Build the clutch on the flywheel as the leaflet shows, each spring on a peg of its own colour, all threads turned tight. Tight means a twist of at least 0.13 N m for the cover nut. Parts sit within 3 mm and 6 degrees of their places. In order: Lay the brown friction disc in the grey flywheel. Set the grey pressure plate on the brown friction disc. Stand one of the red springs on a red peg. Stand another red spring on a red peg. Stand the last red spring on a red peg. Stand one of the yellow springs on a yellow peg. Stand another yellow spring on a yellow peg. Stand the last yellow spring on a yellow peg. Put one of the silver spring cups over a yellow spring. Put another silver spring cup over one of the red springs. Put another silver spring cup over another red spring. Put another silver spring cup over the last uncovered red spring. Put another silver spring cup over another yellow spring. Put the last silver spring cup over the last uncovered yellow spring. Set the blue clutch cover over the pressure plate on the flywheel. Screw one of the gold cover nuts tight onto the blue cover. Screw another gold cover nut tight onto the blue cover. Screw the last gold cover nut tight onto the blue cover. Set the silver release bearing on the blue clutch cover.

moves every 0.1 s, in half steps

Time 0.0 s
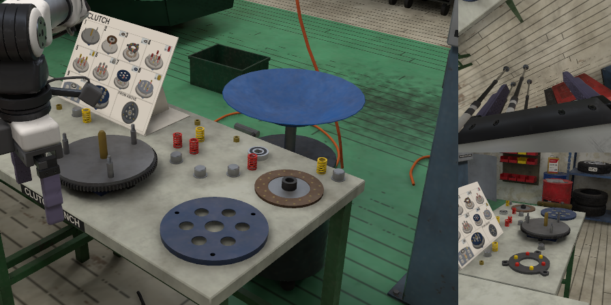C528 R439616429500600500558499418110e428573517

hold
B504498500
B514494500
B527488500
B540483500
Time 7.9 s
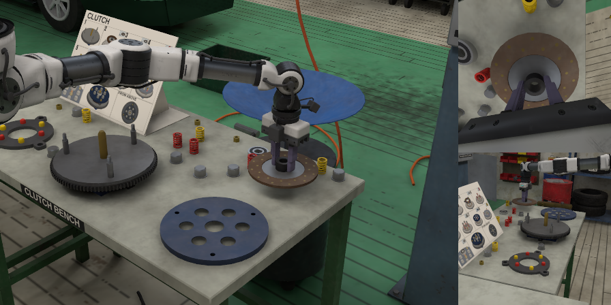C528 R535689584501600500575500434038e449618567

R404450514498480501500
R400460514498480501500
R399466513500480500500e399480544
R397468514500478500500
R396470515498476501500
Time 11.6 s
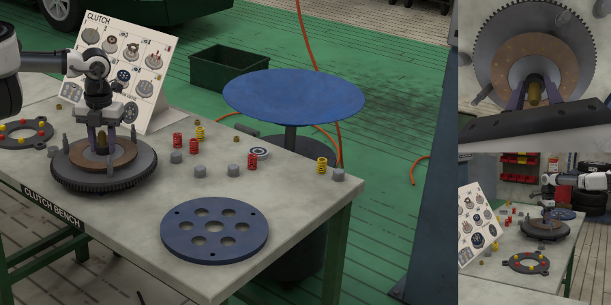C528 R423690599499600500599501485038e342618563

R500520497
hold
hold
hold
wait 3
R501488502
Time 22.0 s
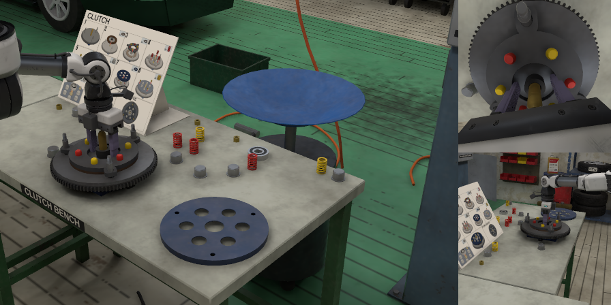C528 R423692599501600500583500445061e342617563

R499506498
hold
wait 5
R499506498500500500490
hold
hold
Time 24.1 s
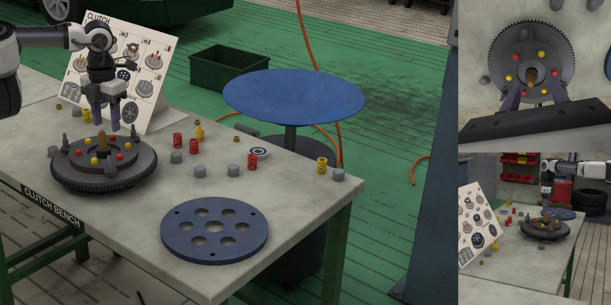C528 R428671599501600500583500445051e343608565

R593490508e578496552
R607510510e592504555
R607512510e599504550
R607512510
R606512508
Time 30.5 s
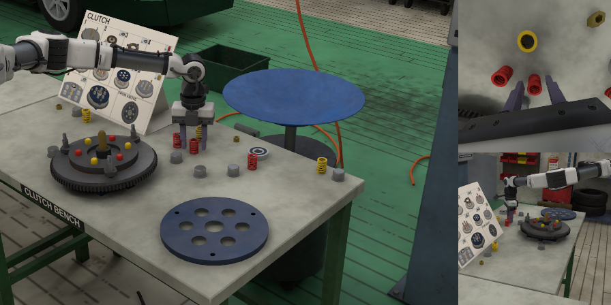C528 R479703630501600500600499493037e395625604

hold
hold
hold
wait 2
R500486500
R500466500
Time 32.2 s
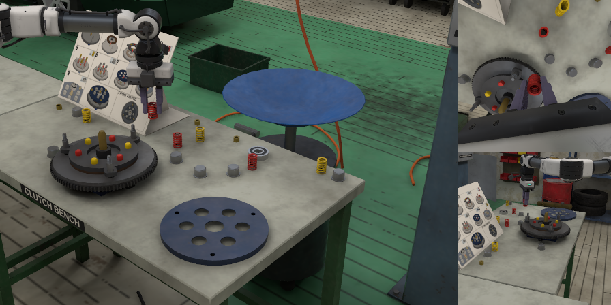C528 R451670616501600501600499493025e361609606

R400484448e397492472
R399488447e400496465
R397490448e400492458
R398490449
R397500448
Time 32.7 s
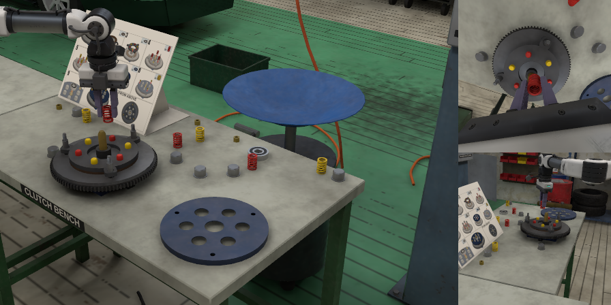C528 R424666602501600501600499493025e334607595

R404508450
R428540460e430520446
R456566475e460526464
R480564489
R495546496
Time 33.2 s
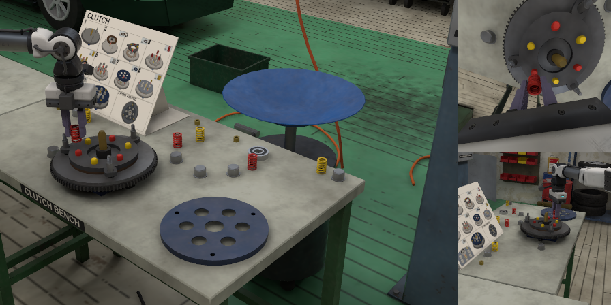C528 R408677593500600500600500493025e319612584

R502522499
hold
hold
hold
hold
R500508503
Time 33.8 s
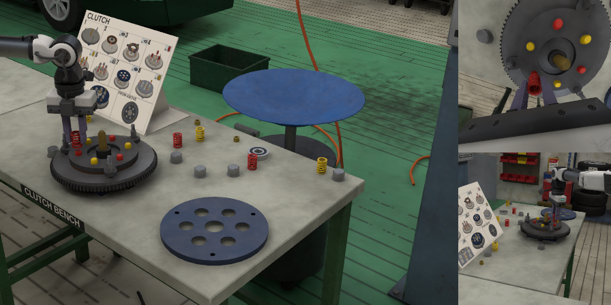C528 R408680593500600500600500493025e319614584

R500516503
R500522503
R500524500
R500524500
R500520500502500499513
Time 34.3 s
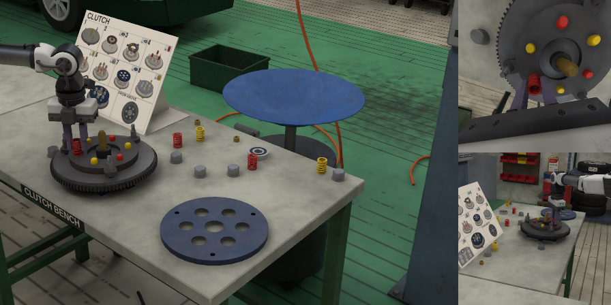C528 R408686594500600500600500493025e319617583

R500510500
hold
hold
hold
hold
hold
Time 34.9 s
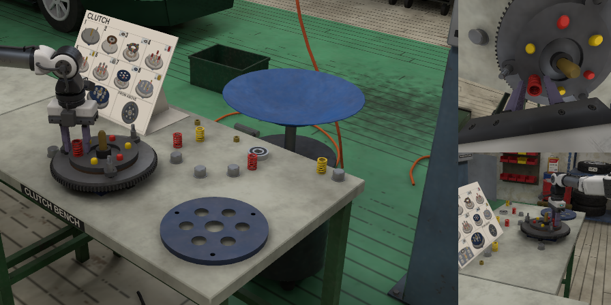C528 R408687594501600501600499493038e319617583

hold
R500486500
R500466500500500500506
R501438502e498462504
R507418503
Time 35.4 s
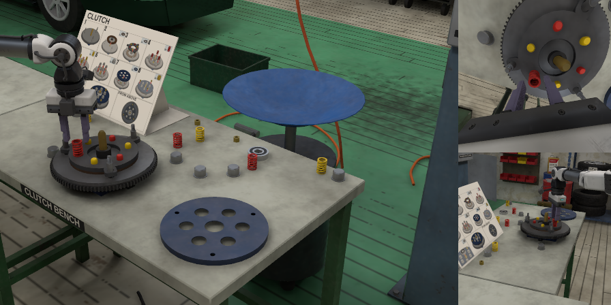C528 R408677594501600501600499493038e319614583

R538428505500500503500
R575452509
R600482513
R607502513e608502563
R610514513e610506555
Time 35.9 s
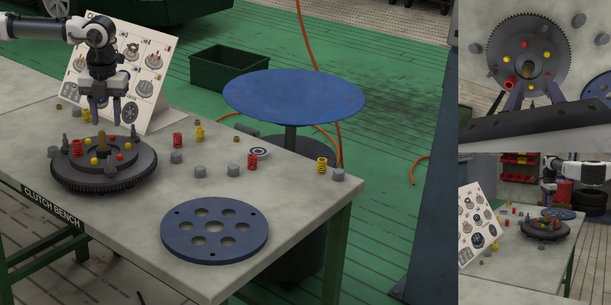C528 R430669597500600500600500493044e338609597

R608518514e607510544
R608520514e603514535
R608520514e607512527
R610520513e607512520
R610522513e607512513
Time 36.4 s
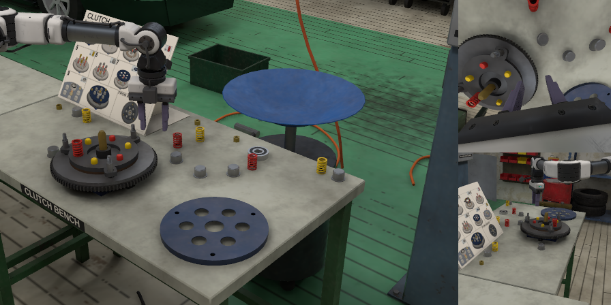C528 R459674601499600500600501493044e367612606

R608522514e607512506
R608520514e602510499
R608520514500500497500e602512492
R608520514e604510485
R609522516e604510478
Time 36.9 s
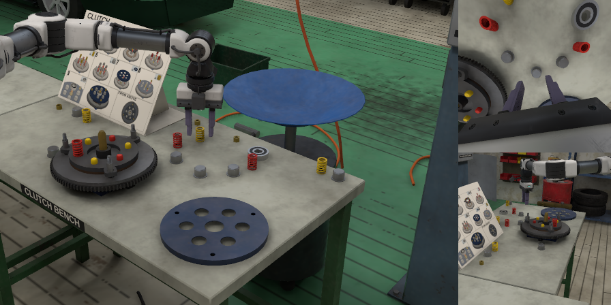C528 R488680604500600499600500493044e395615606

R609522516e604510471
R609520516e606508462
R606522516e609508453
R598532514e606514445
R580542512e588518445
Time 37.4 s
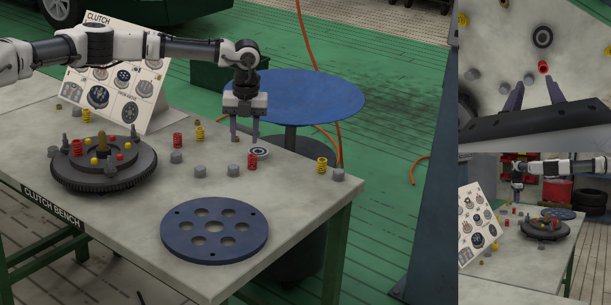C528 R515687608500600499600500493044e425617594

R547544508
R516536506
R501522504
hold
hold
hold
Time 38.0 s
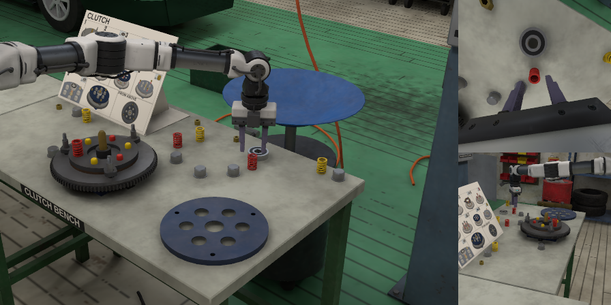C528 R519693609500600500600500493044e432621589

hold
R500510503
R500520503
R500534500
R500542500
R500540500
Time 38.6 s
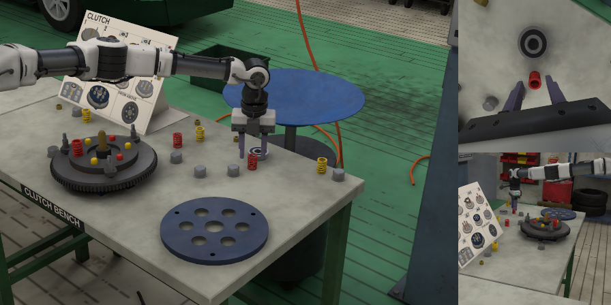C528 R519699609500600500600500493044e433624588

R501526502
R500512500
hold
hold
R500500500500500500472
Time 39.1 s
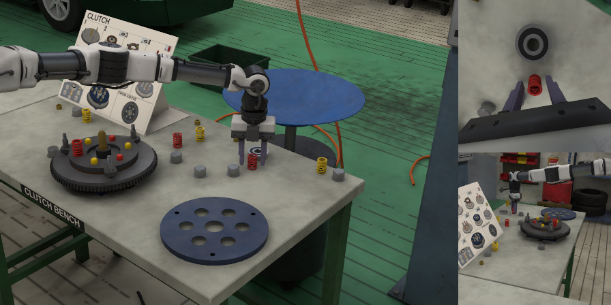C528 R519703609500600500600500493044e433626587

hold
hold
hold
hold
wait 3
R500486500
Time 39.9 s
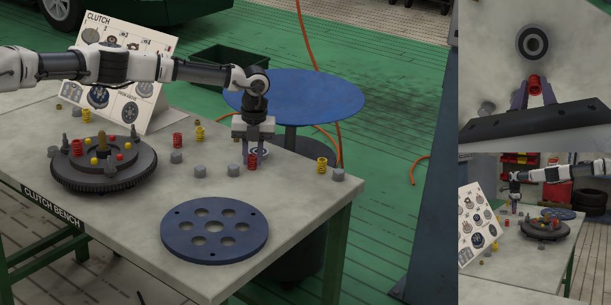C528 R519703609500600500600500493025e433626587

R497468500
R478450496e464470533
R451442490
R422448484
R403462478
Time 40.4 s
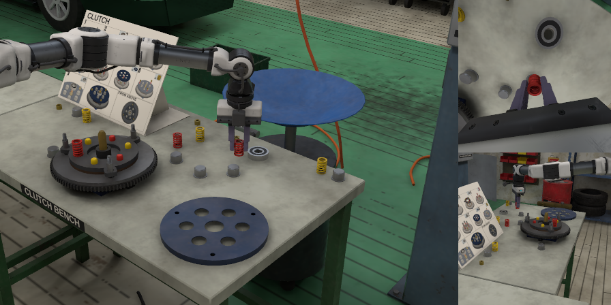C528 R507690606501600501600499493025e421620596

R394472474e392488549
R392476476e393488539
R391478474e394488530
R391480474e398490523
R392480476e398492515
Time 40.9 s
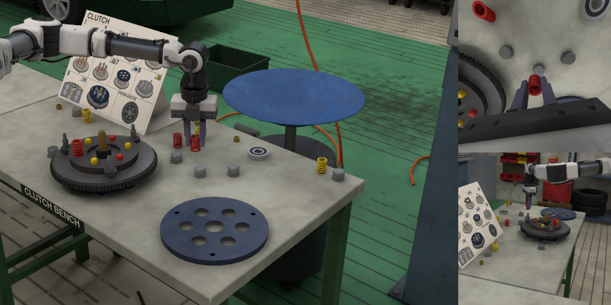C528 R479684600501600501600499493025e392617606

R394480474e396490509
R393480473e399490503
R391478474e397488497
R392478476e395486490
R393480477e398484484
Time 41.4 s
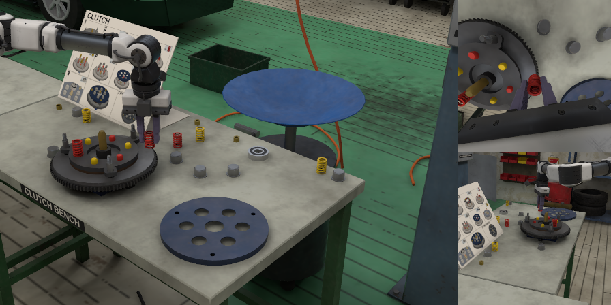C528 R451678593501600501600499493025e364614606

R398482477
R408488477
R441506485498500501500
R474520494
R494518499
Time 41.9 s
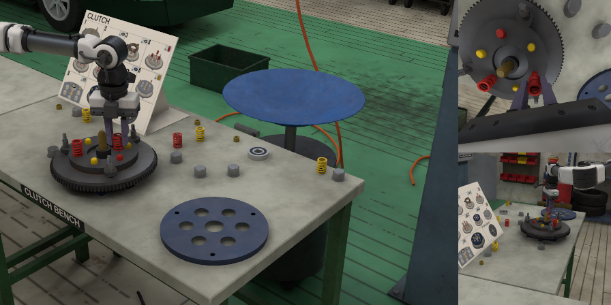C528 R435679589500600500600500493025e346614601

hold
R500500500
hold
hold
hold
R502508499
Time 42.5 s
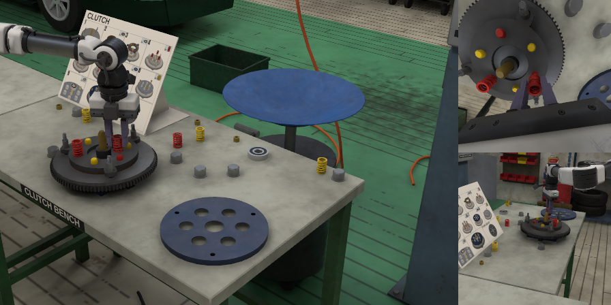C528 R435680589500600500600500493025e346614601

R503516500
R503522500503500500500
R500524500
R500522500
R500518500500500500513
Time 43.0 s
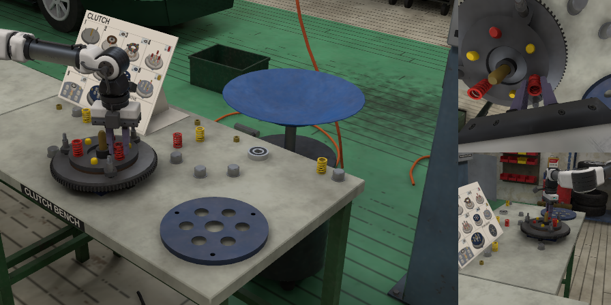C528 R435685589500600501600500493025e347617600

R500510500
hold
hold
hold
hold
R500488500e497484502
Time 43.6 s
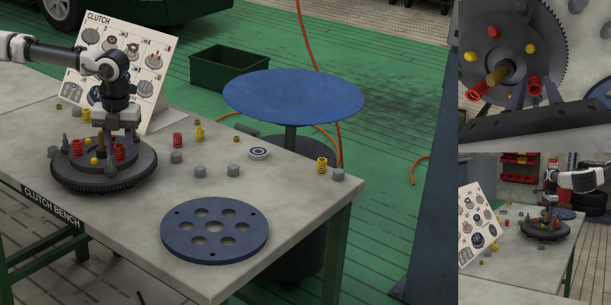C528 R435686589500600501600500493038e347618600

R500470500500500500506
R501444502
R504428509
R522446538
R543476568
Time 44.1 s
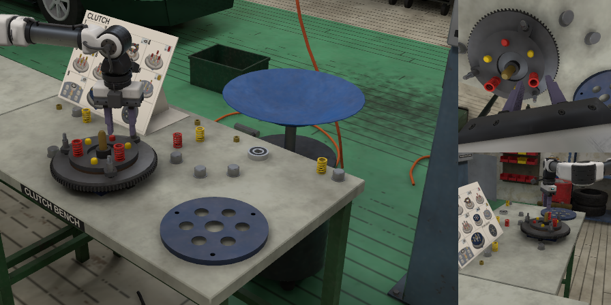C528 R438673594500600501600500493044e348611602

R556502583e549494517
R558514586
R557520587
R557522587
R557524587499500498500e561508511
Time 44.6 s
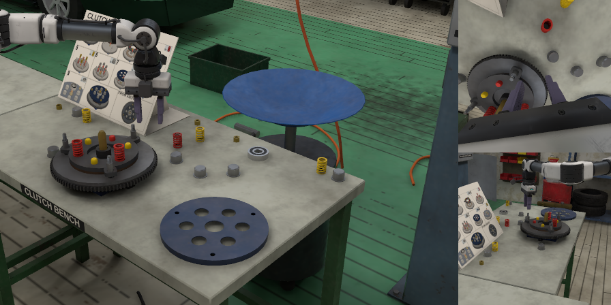C528 R453676617500600500600500493044e362612606

R557526587
R554528587
R552534581
R540550564e563518499
R528562544
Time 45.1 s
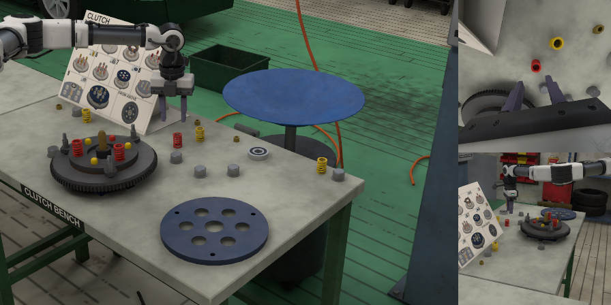C528 R466686637500600499600500493044e380616607

R514554524
R504540509
R501520502
R499508498
hold
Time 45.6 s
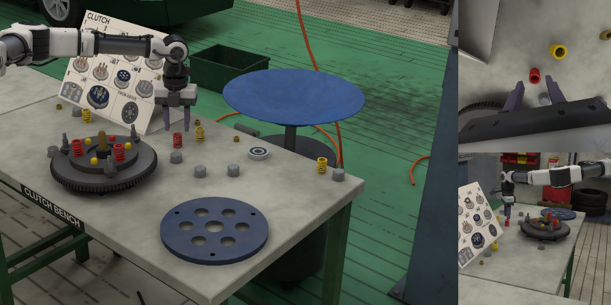C528 R467693639501600500600499493044e384620606

hold
hold
R500510500
R502520499
R502534499
R502540499
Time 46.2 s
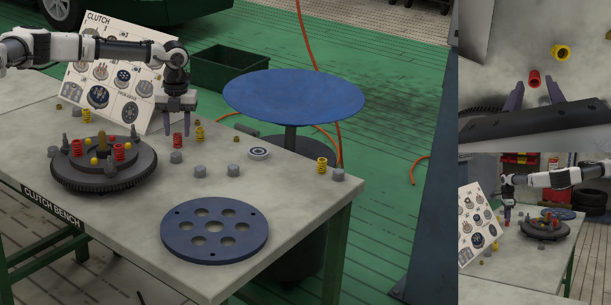C528 R467698639501600500600499493044e384623606

R500538500
R500526500
R500512500
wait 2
R500500500500500500472
hold
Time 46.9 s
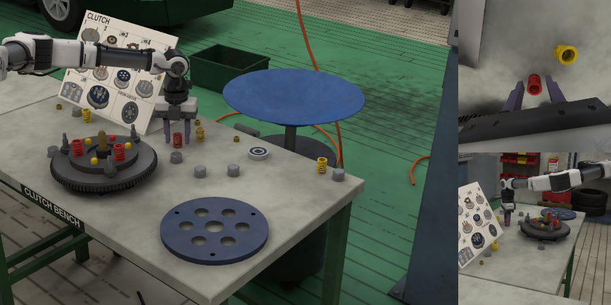C528 R467703638501600500600499493044e385626605

hold
hold
hold
hold
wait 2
R500488500e500486503
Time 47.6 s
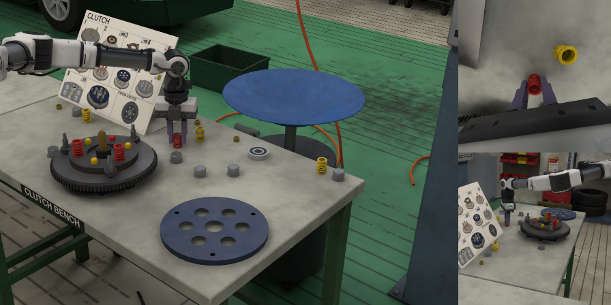C528 R467703639501600500600499493025e385626605

R497474500
R485452496
R470436492
R446436486
R425446480e419466503
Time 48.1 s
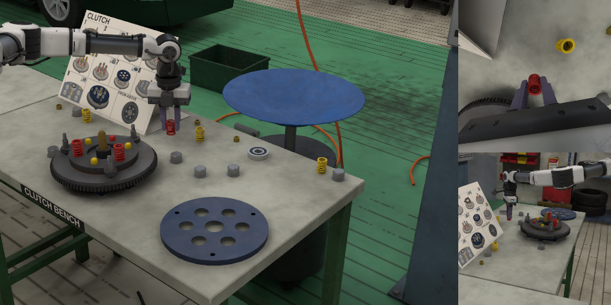C528 R461691637501600500600499493025e376620606

R413456473
R412460472
R414460468
R416460461e412474479
R423460449
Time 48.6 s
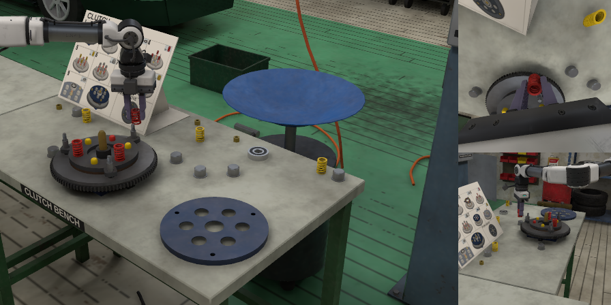C528 R438679628501600501600499493025e352613603

R433464440
R449484438
R465504444
R482520464e478504489
R494524487
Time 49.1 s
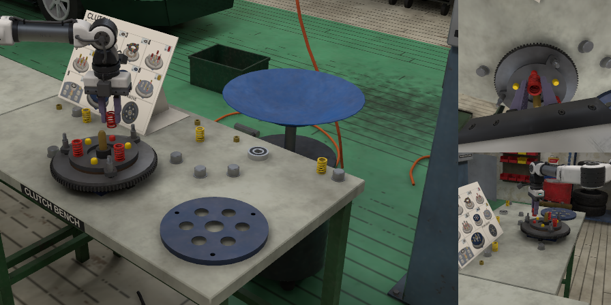C528 R426677614501600500600499493025e338612597

R499518498
hold
hold
hold
hold
R501508502
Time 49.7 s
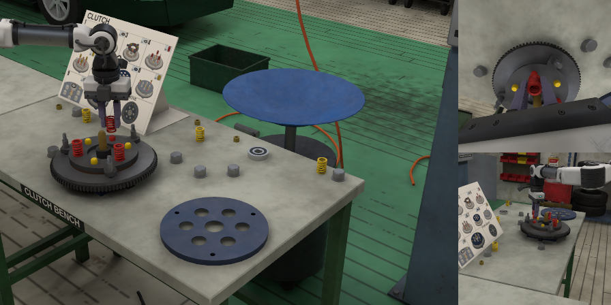C528 R426679614501600500600499493025e338612597

R500518503
R498526501501500502500
R500528500
R502524499
R500520500500500500513
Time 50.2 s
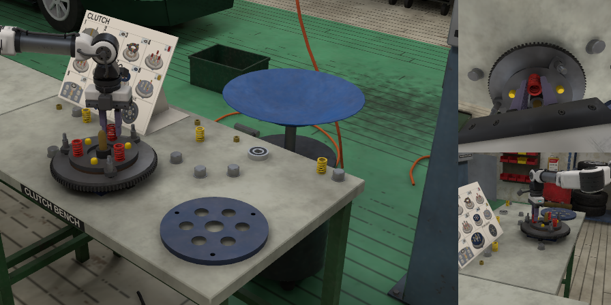C528 R426686614500600500600500493025e339616597

hold
hold
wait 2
R500500500
hold
hold
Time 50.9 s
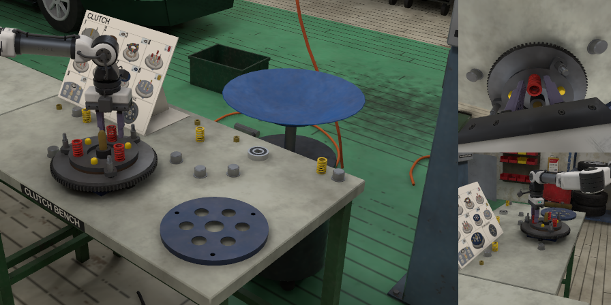C528 R426686614500600500600500493038e339616597

R500486500
R501470502500500500506
R510448508e507472507
R526440516e522468514
R554460531e552480525
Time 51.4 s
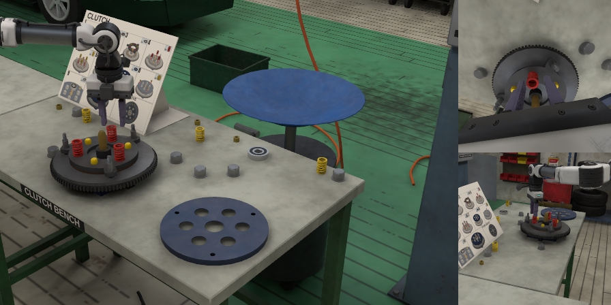C528 R428677616500600501600500493042e341611598

R579490547e579496532
R592510555e593506532
R595512555e600508527
R594514554e600510520
R592514555e604508515
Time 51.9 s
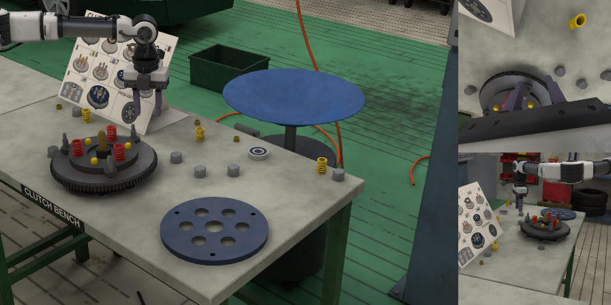C528 R451677630500600500600500493044e365612606

R592516555e603506508
R592516555e609506502
R592518555e613508494
R590526554e613514484
R573544544e597522478
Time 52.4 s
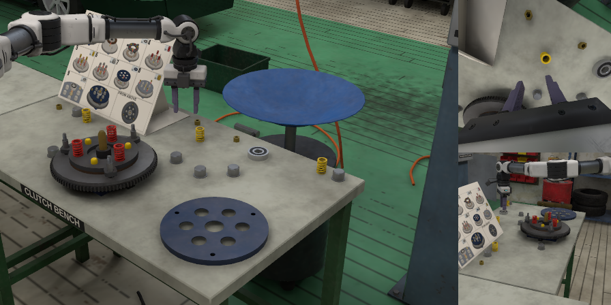C528 R475682644500600499600500493044e395615606

R552558532502500499500e576530476
R525552519e542526483
R507540507e520518493
R500522503
hold
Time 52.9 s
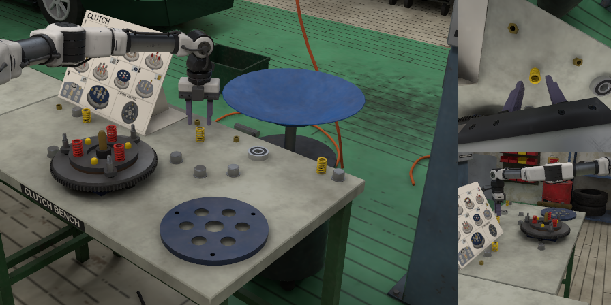C528 R482693648500600500600500493044e406620602

hold
hold
hold
R500510500
R502520499
R502534499
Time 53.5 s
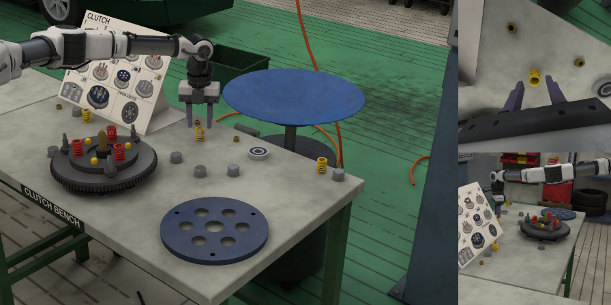C528 R482696648500600500600500493044e406621602

R501540502
R500536503
R500526500
R500512500
hold
